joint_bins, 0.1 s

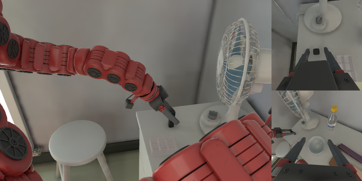R joints -4 10 28 23 -96 30 -12, 657 -130 250, 44 52 -73, 54 -80 -25, 80. L joints -17 0 25 26 32 -21 31, 614 199 53, 60 2 -80, 2 -100 0, 52. Torso joints 782. Camera 366 -443 689, 14 78 -61, 98 -18 0

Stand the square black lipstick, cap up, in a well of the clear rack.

128 128 128 128 128 128 128 255 128 128 128 128 128 128 128 45 128
